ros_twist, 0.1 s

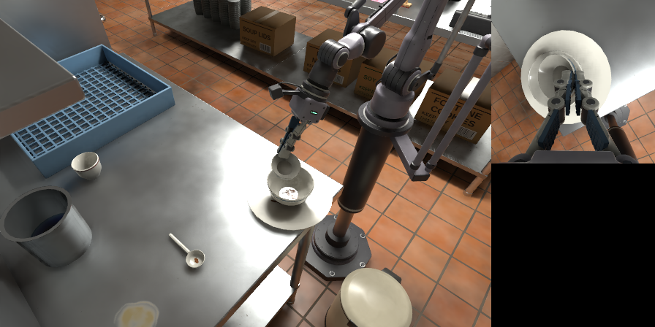R 359 242 124, 39 27 -88, 18 -96 -22, 3. Camera 459 767 655, -1 -67 -74, -100 3 -2

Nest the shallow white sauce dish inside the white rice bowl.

twist: {linear: {x: -0.041, y: 0.074, z: -0.029}, angular: {x: -0.29, y: -0.03, z: 0.25}}
gripper: {position: 0.000}
